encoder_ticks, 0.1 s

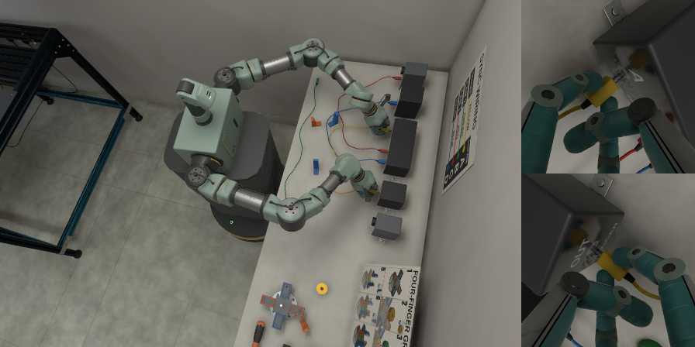R joints 94 18 -104 79 -135 81 52, 673 -92 59, 47 -6 -88, -87 10 -48, 22, tips 0 28 102, 12 6 147, -14 5 147. L joints 90 32 -97 79 -131 72 28, 698 196 58, 49 -4 -87, 86 -8 50, 23, tips 0 -28 103, 14 -6 148, -14 -7 148. Torso joints 279. Base. Camera 563 -563 1437, -24 32 -91, 96 19 -19
3120,2253,863,2952,509,2973,2639,22,0,28,102,12,6,147,-14,5,147,3072,2412,940,2942,559,2871,2369,23,0,-28,103,14,-6,148,-14,-7,148,279,0,0,2048

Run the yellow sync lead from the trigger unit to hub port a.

3120,2253,863,2952,508,2972,2640,7,0,28,102,11,8,146,-10,9,146,3072,2412,940,2942,558,2870,2370,36,0,-28,103,22,-12,148,-22,-14,147,279,0,0,2048
